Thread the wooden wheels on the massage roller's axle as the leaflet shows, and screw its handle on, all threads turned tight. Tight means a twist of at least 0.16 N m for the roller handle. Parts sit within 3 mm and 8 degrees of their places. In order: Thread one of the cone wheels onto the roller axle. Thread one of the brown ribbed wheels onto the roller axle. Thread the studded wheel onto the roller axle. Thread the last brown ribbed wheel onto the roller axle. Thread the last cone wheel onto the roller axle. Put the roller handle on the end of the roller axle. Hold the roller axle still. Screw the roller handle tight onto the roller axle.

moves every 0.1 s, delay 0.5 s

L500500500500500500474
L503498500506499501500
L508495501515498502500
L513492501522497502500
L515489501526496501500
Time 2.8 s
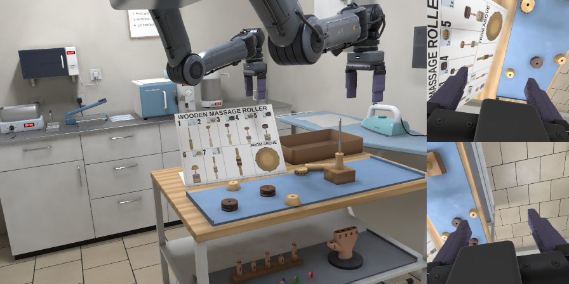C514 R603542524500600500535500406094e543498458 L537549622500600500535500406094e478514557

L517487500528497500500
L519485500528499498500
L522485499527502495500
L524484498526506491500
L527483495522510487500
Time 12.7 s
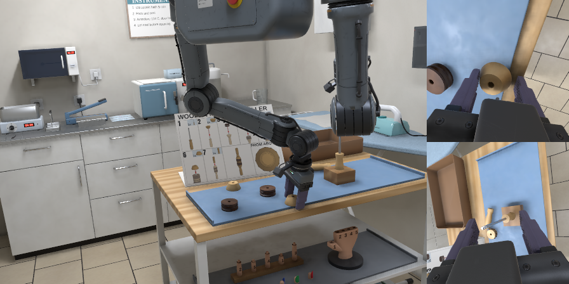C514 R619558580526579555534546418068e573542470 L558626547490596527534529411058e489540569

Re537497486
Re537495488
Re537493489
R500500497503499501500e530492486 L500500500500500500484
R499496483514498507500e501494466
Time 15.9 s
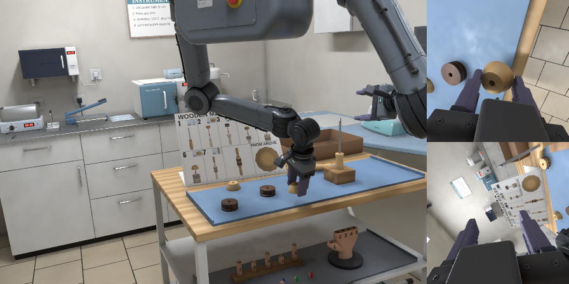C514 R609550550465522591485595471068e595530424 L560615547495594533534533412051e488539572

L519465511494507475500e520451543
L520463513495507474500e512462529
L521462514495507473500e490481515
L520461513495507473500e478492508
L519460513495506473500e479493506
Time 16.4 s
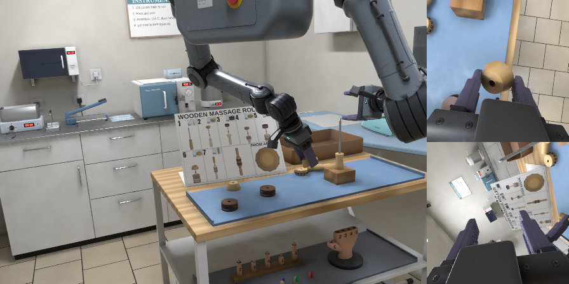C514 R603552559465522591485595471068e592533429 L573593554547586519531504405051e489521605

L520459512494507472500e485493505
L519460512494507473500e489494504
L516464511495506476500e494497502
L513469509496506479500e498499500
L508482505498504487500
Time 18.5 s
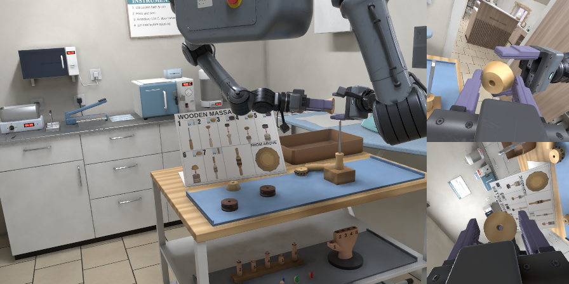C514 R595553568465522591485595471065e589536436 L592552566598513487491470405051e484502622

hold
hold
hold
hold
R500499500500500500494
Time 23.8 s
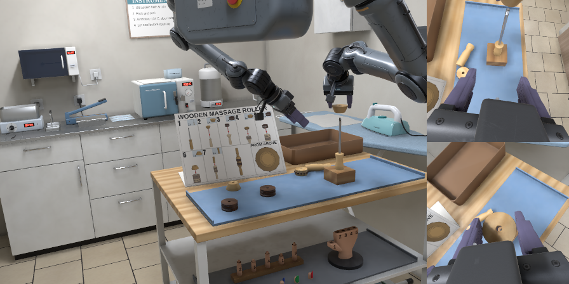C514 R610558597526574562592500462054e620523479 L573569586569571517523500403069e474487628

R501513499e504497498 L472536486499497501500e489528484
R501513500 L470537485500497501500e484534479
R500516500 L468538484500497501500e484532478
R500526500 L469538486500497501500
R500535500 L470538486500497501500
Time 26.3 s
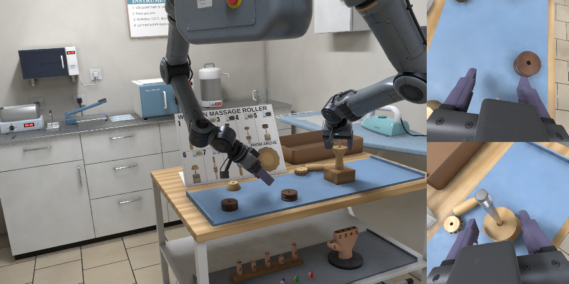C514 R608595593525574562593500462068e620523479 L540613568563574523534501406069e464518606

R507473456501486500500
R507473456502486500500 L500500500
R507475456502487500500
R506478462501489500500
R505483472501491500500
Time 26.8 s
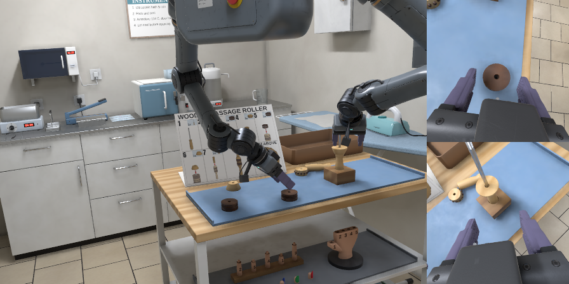C514 R608584568515573567598500479068e632515455 L554613557563574522534500406069e474525600

R503490486
R501497496
hold
hold
hold
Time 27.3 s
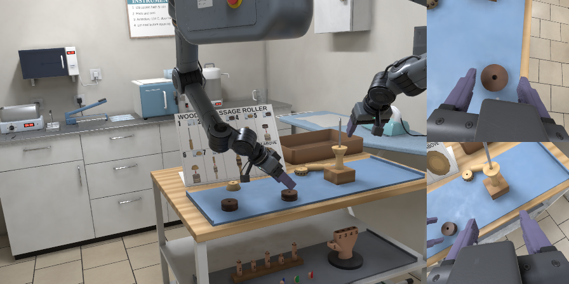C514 R611571546500571570600500500068e639496430 L554613557563574522534500406069e475525599

hold
hold
R501500500
hold
hold
hold
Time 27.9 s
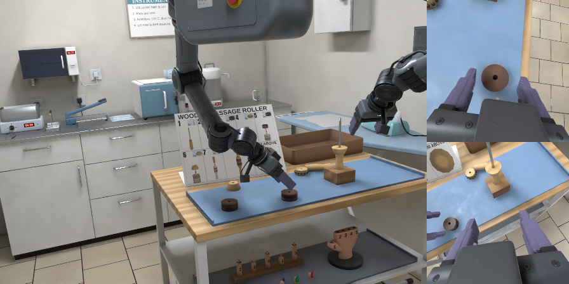C514 R611569543497571571600500504068e639492426 L554613557563574522534500406069e475525599

L504509503500500500497
L507516505
L508518504
L506517503
L505516502
L505514502e508504496
L503508501
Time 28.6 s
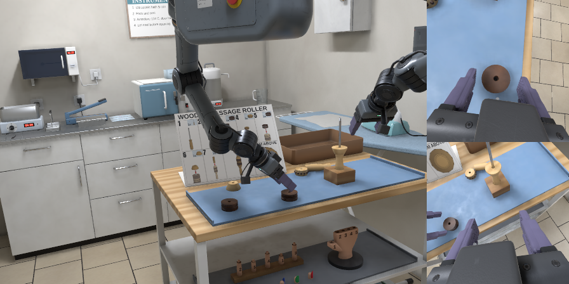C514 R611569543497571570600500504068e639492426 L555616558563574523534500406069e475526599

hold
hold
L499500500500500500479
hold
L500500500
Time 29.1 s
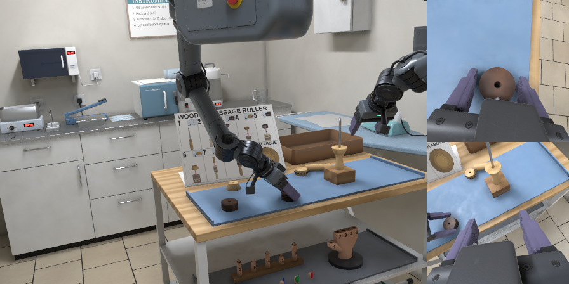C514 R611569543497571570600500504068e639492426 L558625559563574522534500406066e479528596

hold
hold
hold
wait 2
L501485501
L503469502
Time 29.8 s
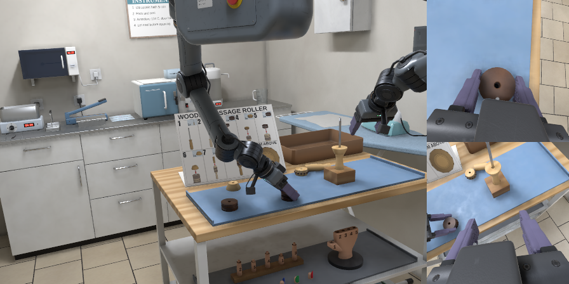C514 R611569543497571571600500504068e639492426 L558625559563574522534500406053e479528596

L510461508500499500500e498486518
L518459513e502484519
L525458517500499500500e503484519
L527460519500498500500e503485518
L528460520e504485517
L528460521500499500500e503484516
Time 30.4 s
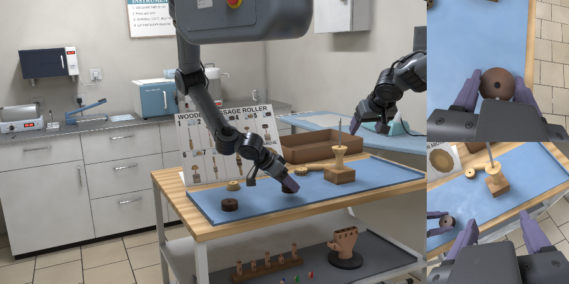C514 R611569543497571571600500504068e639492426 L559618560563574522534500406053e477526599

L528460520500499500500
L529460520500498500500
L530462520
L531463522500499500500
L532466523500498500500
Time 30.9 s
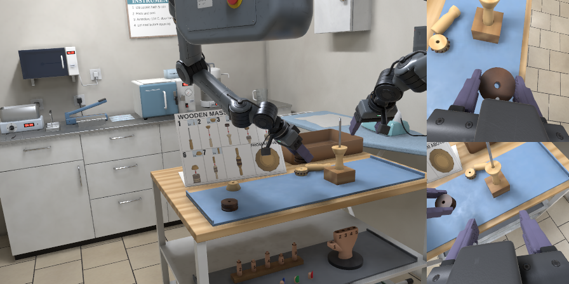C514 R611569543497571571600500504068e639492426 L572595569562574524536500407053e479518609

L534468524500498500500e514511491
L536473526500498500500e522512489
L537478528500498500500e527511488
L533487523500498500500e527507491
L526494518e523501496
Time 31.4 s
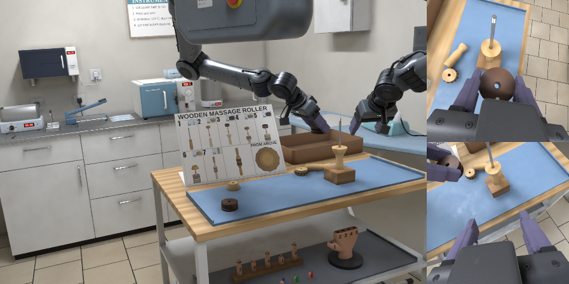C514 R611569543497571571600500504068e639492426 L590572581562574526539500408053e480514613

L515498510
L504499503500500500500
hold
hold
hold
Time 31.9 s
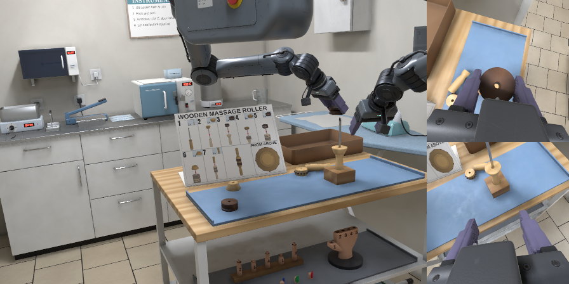C514 R612569543497571571600500504068e639492426 L609561594561574528543500410053e491519607

L500506500
L500512500
L499514500
L499513500
L500516500
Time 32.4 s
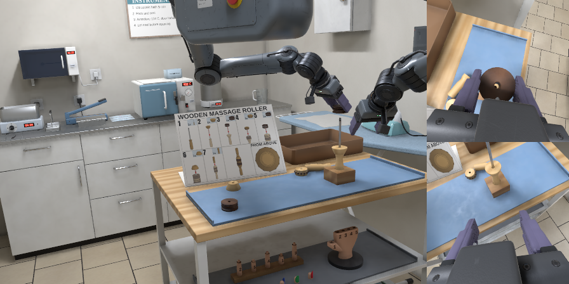C514 R611569543497571571600500504068e639492426 L611560596561574529543500410053e494519607

L500520500
L500530499e503498501
L500539500e505500499
L500542500e506503496
L499539499e506505494
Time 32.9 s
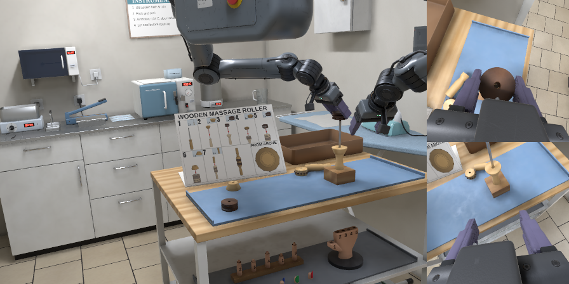C514 R611569543497571570600500504068e639492426 L611567596560574529543500410053e493519608

L499529500e506504494
L500518500500499500515
L500508500
hold
hold
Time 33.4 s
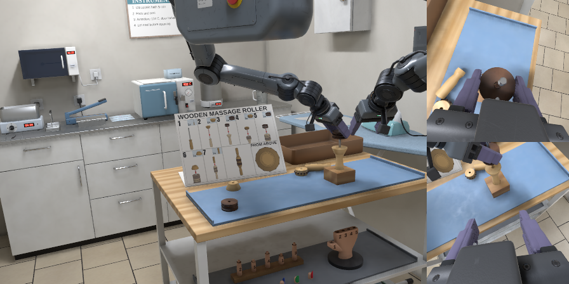C514 R611569543497571570600500504068e639492426 L612584596560574529543500410053e495519607

L500500500
hold
hold
hold
L485498493
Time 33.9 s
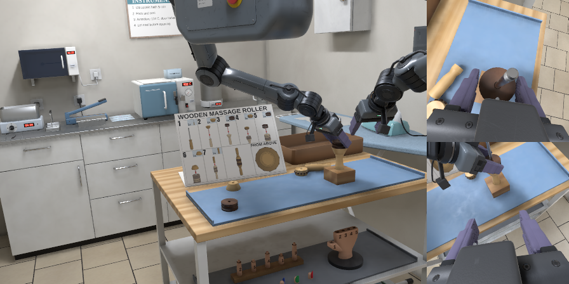C514 R611569543497571570600500504068e639492426 L611593596560574529544500410060e497520605

L469498489
L460507498
L460517513e470493510
L463524524500499500500e474492509
L466528530500498500500e478494505
L468530531e481496502
L469529531500499500500e484497501
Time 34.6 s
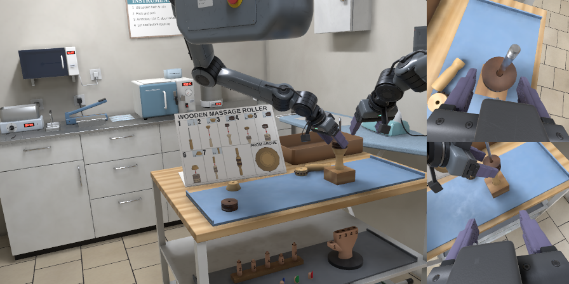C514 R612569543497571570600500504068e639492426 L605592593560574529544500410068e491520606

L473524527500499500500e488498501
L480519521500499500500e492499500
L489511511
hold
hold
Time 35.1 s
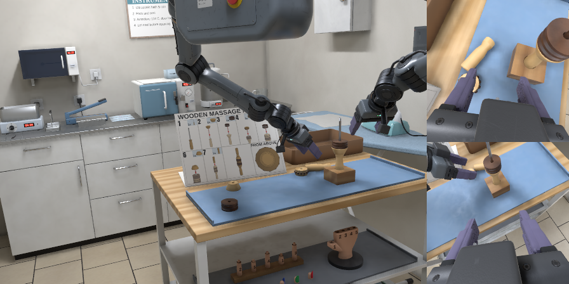C514 R612569543497571571600500504068e639492426 L585605606560574530545500411068e478517610

hold
L505507503500500500497
L509515505
L510517504
L507517503
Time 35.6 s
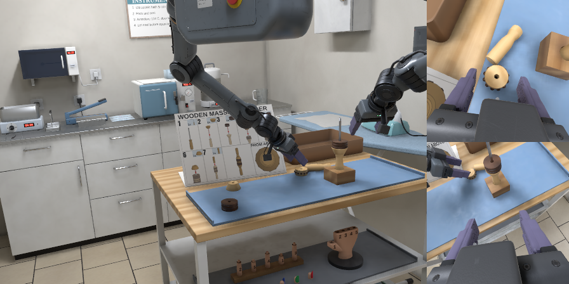C514 R611569543497571570600500504068e639492426 L576613615559574531546500411068e474516610

L504516503
L504514502
L502508501
hold
hold
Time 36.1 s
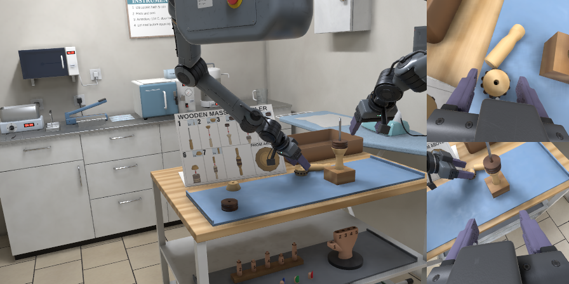C514 R612569543497571570600500504068e639492426 L580619617559574531547500411065e478519608

L500500500500500500480
hold
hold
hold
hold
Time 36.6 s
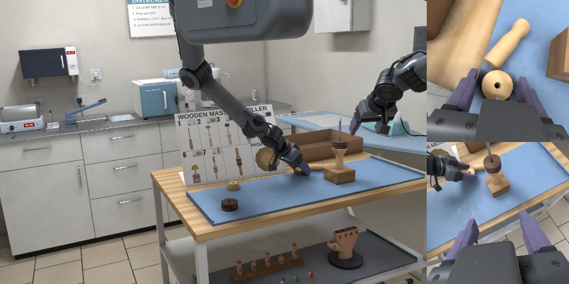C514 R611569543497571570600500504068e639492426 L581624618559574531546500411065e482522605

hold
hold
L500500500500500500493
L500500500500500500504
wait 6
L501486500
L502470499e489486514
L504460498e488482517
L508456495e489484515
L512454492e492486513
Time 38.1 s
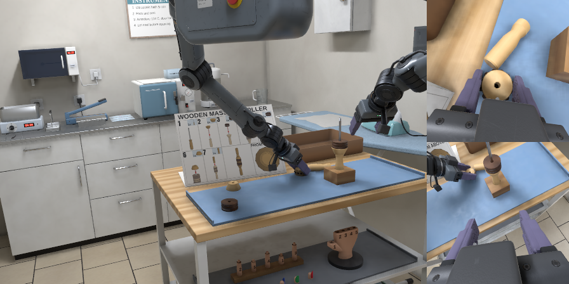C514 R611569543497571571600500504068e639492426 L581624618559574531547500411050e482522605

L514453491500501500500e495487511
L515452490e498487510
L515453490e501489509
L517454489e504492507
L518455488500501500500e508494506
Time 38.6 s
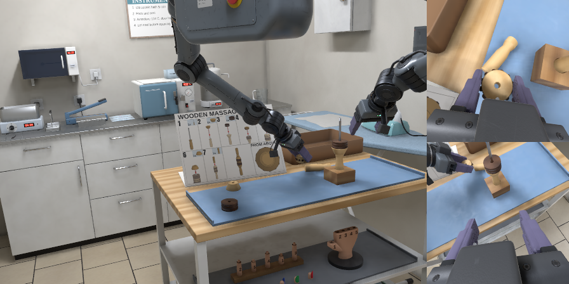C514 R611569543497571571600500504068e639492426 L582611617559574531547500412050e477515611

L521457486e514497504
L525460483500501500500
L530466479
L533473477500501500500
L531484479500501500500
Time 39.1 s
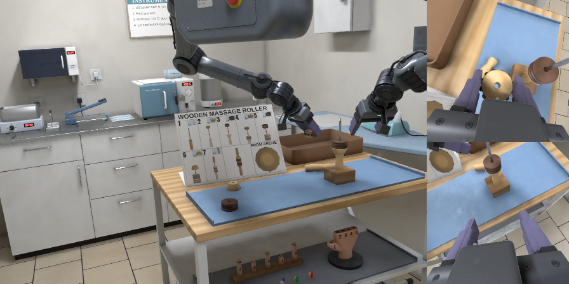C514 R611569543497571571600500504068e639492426 L591582611559574531546500411050e477509616

L525492483500501500500e528505492
L513497490
hold
hold
hold
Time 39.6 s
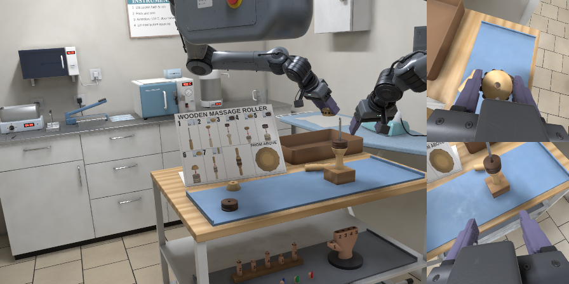C514 R611569543497571571600500504068e639492426 L605562600560574530544500410050e490511615

hold
R484507500500498500500 L500507501
R467514499500497500500e496515508 L500514501
R455519499499497500500 L498515501
R452520499499496500500 L499514500
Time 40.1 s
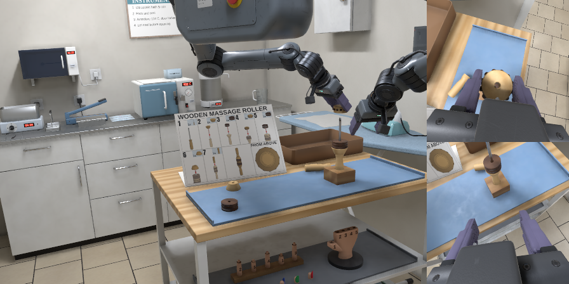C514 R611569543497571570600500504068e639492426 L611560596561574529543500410050e497513612

R449521499500496500500 L500519500
R448521499500496500500 L500527500
R448521499499496500500 L500535500e505501498
R449521499499496499500 L500539500e507502497
R449522498499496499500 L500532500e506503496
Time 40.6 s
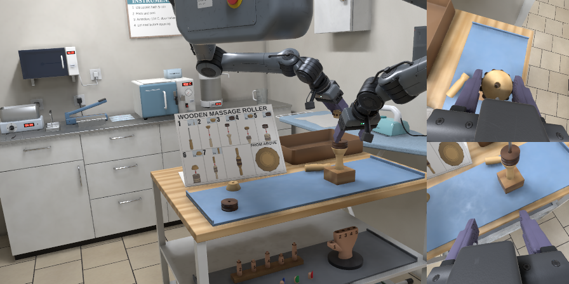C514 R599574543495571570600500508068e637498429 L611564596560574529543500410050e497512613

R449522498499496500500 L499521500500500500518
R449521499499496500500e473527517 L500510500
R449521500500496500500e471525518
R449521500500497500500e468524517
R448521498499496500500
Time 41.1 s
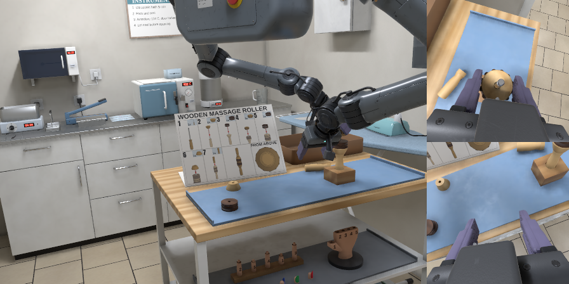C514 R568587543489572568599500516068e627516436 L612582596560574529543500410050e498513612

R449521498499496500500
R449521499499496500500
R449521499499496500500
R450520499499496500500e463513517
R458517499499497500500e468509516
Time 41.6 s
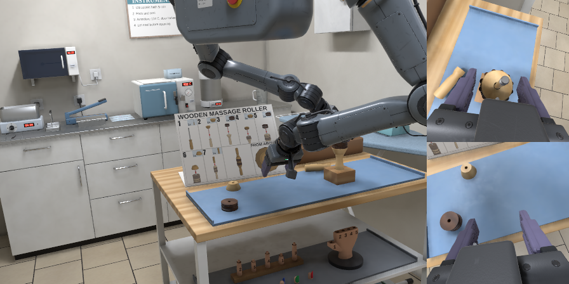C514 R540599543484573566597500523068e611530446 L611586596560574529543500410068e499514611

R468513499499498500500
R483507499
R494502499500499500500
hold
hold
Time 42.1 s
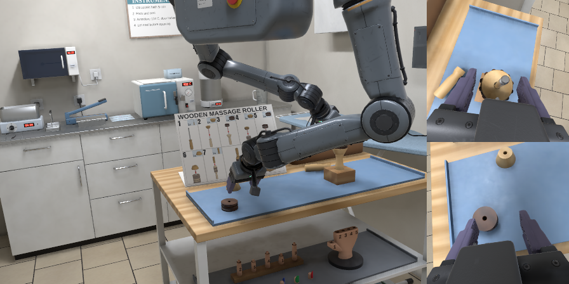C514 R514609543480574564595500530068e590540455 L611586596560574529543500410068e499514611

R499508505500500500497 L486497493
R499516510 L472494487500501500500
R496517510 L460492488500504500500
R498517508 L455489492500507499500e461483517
R498516506 L453486497500510499500e456476519
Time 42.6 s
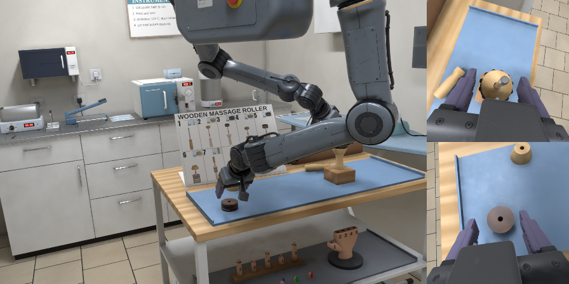C514 R505613543478574563595500532068e583541458 L612586596560574529543500410068e499514611

R499514504500500500479 L454484503500512499500e453472516
R499508502 L455483504500514498500e450468513
L454483504500514498500e450466509
L454483504500514498500
L455484503500513498500
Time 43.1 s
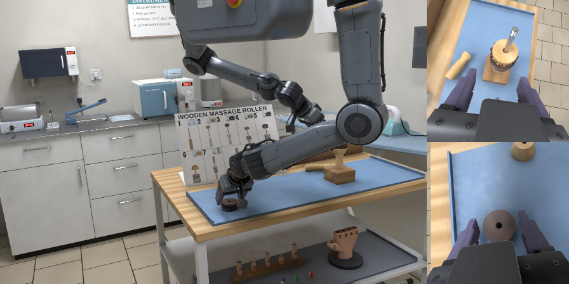C514 R505621547478574563595500532065e579542461 L593582591563574524536500407068e486510616

L462487502501511499500
L471490502500509499500
L485494501500505499500
hold
hold
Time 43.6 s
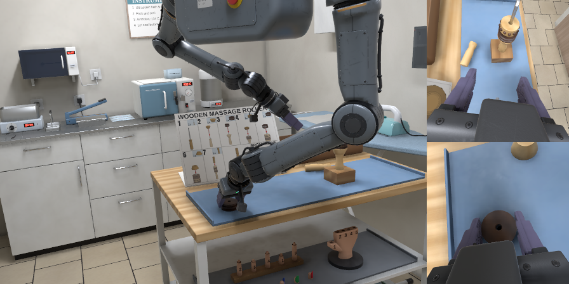C514 R504623548478574564595500532054e577542462 L567572594569572508511500401068e459493622

L500501501
R501501499 L498500503
R502488500 L492498512500496500500
R506472502 L485497523500491500500
R517465509500502500500e523496497 L478496532500487500500
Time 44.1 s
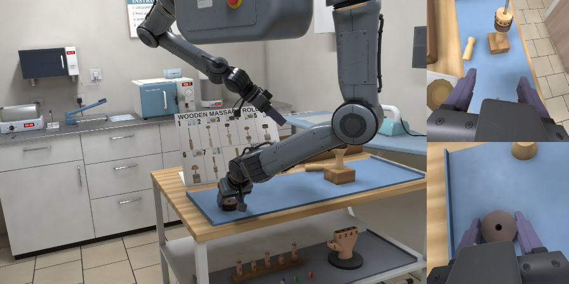C514 R504623548478574564595500532054e577542462 L557568594571570501501500400068e446482621

R531466516500504500500e527495499 L474494538500485500500
R539469521500505500500e528494498 L473494541500485500500
R542471521500506500500e526494498 L473494541500485500500
R543472522500506500500e525493498 L473494540500484500500
R543473522500506500500e524492498 L473495539500485500500
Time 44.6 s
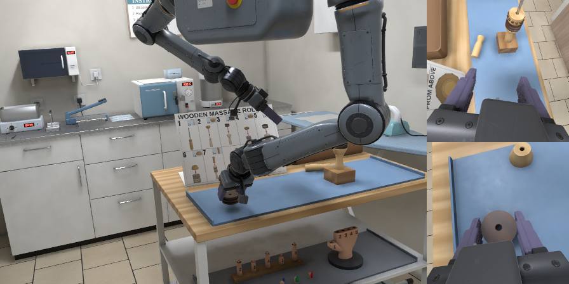C514 R505617548478574563595500532054e580542461 L554568600571571505507500400068e442480620

R544473522501506500500e522492498 L477496533500488500500
R544473522501505500500e520492498 L483496524500491500500
R543474521500505500500e518493499 L492498512500494500500
R544473522500506500500e515493500
R544474522500506500500e512494501 L500500500
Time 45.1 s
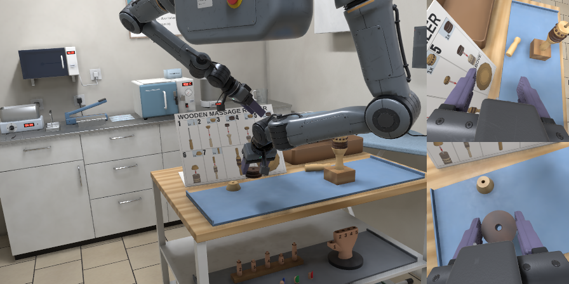C514 R528599559485575565597500522054e595539460 L538564624565571527538500408068e433469616

R544475522500505500500e510495502
R544475522500505500500e508497504
R545476522500506500500e505498506
R545477522500506500500e503498509
R545478523500506500500
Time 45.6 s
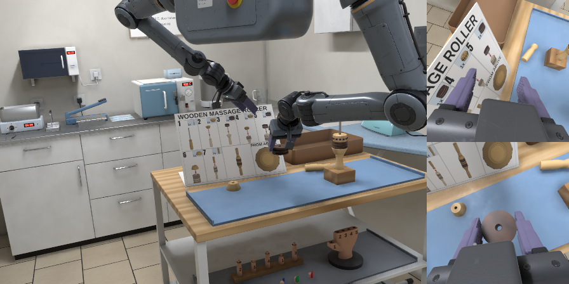C514 R553584571492574567599500511054e606534459 L532563632562571534549500413068e429465614

R546479523500506500500
R546480523500506500500
R547482523499506500500
R546484523499506500500
R540486520500505500500e508492520
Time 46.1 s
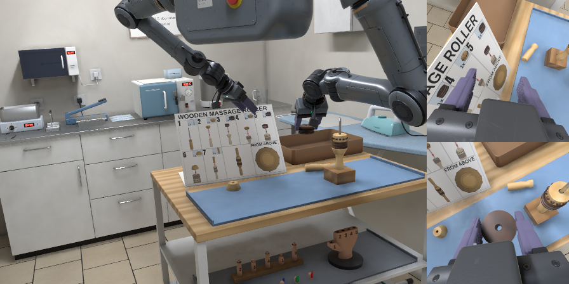C514 R578570583499574567600500501054e610533461 L532563632562571534549500413068e429465614

R530490515500504499500
R517495508
R505499502500501500500
R500500500
hold
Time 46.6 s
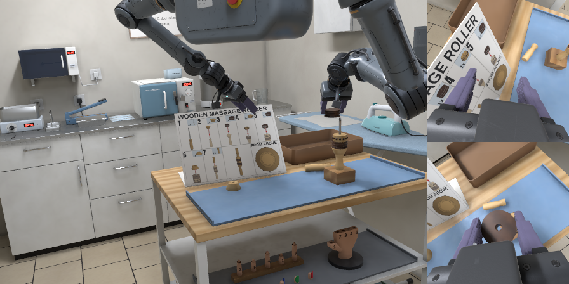C514 R603561595507575566599500490054e611531472 L532563633562571535549500413068e429465614

hold
R499506499 L495512491498501504494
R499512497 L491524481495503509500
R500513497 L488532473493503512500
R501512499 L487536470492503513500
R500515500 L485537468491503514500
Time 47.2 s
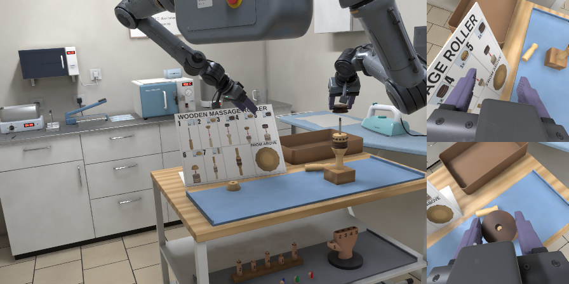C514 R610559598509575566599500487054e613529476 L532563632562571534549500413068e429465614

R499518500 L484537468491504514500
R499525500 L484537468491504514500
R500530499 L485537468491503514500
R500525499 L485537468491503514500e524522509
R500516500501500500514 L485536468491504514500e527524508
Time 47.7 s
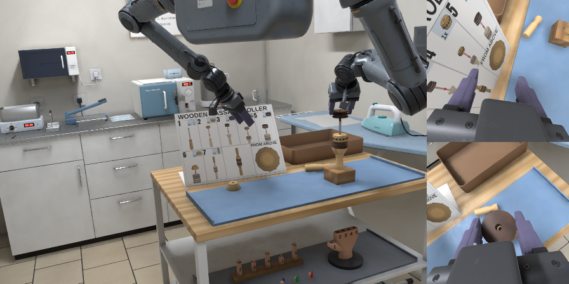C514 R610564597509575566599500487054e613529474 L527576622550583525545499411062e433469616

R500507500 L485535469491504514500
L484535468491503514500
L487529474493503512500
L491521481495502509500
R500500501 L494511490497501505500
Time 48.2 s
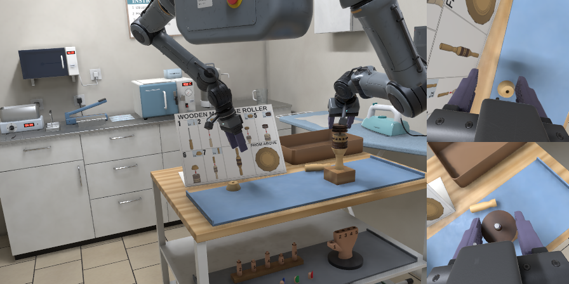C514 R609577597509575566599500487054e612530472 L518597604527596507540495408062e442481619

hold
L500500500
hold
hold
hold
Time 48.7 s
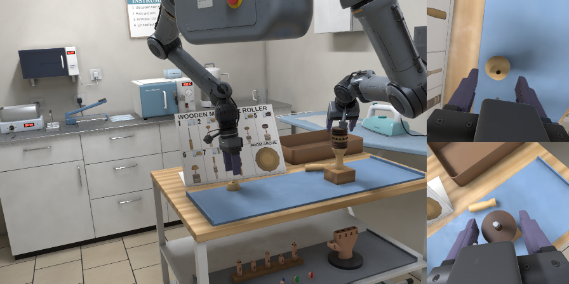C514 R609579597509574567599500487068e612530472 L510613589505600493536491407062e455494620

R498498486 L500512501500500500496
R497495471500499500500 L500523502
R499494459500498500500 L500527501
R500492455501498500500e511493456 L499523504
R502492453501496500500 L495513512498500499500
